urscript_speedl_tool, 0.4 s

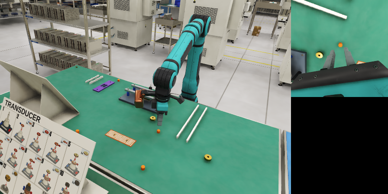R 101 591 794, -1 100 0, 0 0 -100, 30. Camera 1460, 3 50 86, 100 -6 0

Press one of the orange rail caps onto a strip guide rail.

speedl(in_tool([0.002, 0.001, 0.006, 0.00, 0.00, 0.00]), a=5)
rq_move(187)
